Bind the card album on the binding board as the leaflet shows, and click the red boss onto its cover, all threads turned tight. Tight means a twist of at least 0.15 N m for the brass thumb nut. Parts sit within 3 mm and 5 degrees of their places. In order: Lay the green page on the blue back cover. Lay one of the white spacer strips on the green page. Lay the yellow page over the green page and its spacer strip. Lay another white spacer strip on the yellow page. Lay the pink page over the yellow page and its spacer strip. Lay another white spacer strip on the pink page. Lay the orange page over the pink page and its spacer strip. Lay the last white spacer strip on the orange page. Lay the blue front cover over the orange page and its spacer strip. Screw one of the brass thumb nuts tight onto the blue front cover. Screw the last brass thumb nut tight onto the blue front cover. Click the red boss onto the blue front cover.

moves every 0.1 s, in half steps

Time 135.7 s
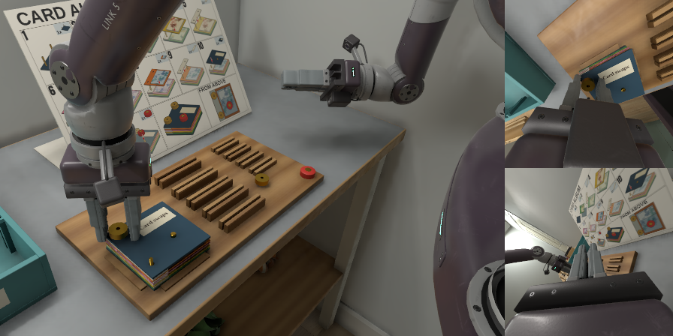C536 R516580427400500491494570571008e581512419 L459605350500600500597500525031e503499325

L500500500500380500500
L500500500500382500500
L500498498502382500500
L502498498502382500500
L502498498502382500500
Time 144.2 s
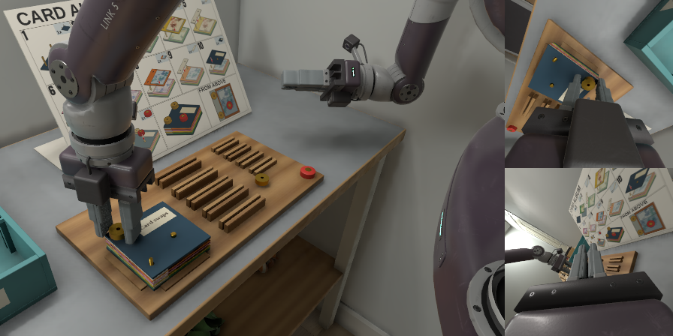C536 R516580427400500491494570571008e581512419 L459605350500600500401500512031e502499325

L502498498502380500500
L502498498500380500500
L500498500500408500500
L500498500500456502500
L502500498500490502485
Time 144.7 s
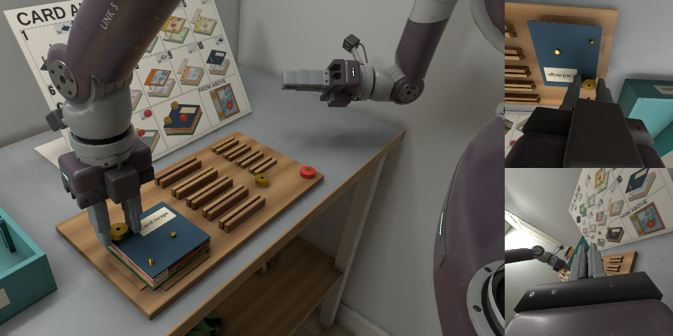C536 R516580427400500491494570571008e581512419 L459605350500600500427500432031e502499325

L502500498500500500500
hold
L502498500
L502498500500528500500
L502498500500574500490
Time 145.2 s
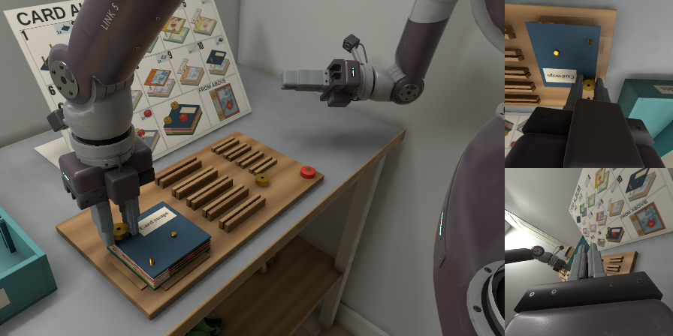C536 R516580427400500491494570571008e581512419 L459605350500600500422500438024e502499325

L502498500500606500500
L502498498500616500500
L502498498500618500500
L502498498498618500500
L502498498498618500500
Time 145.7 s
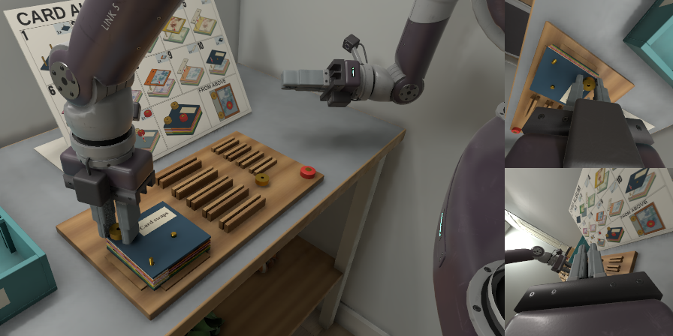C536 R516580427400500491494570571008e581512419 L459605350500600500407500537023e503499325

L500498498498618500500
L500498498498618500500
L500498500498618500500
L500498500498620500500
L500498500498618500500
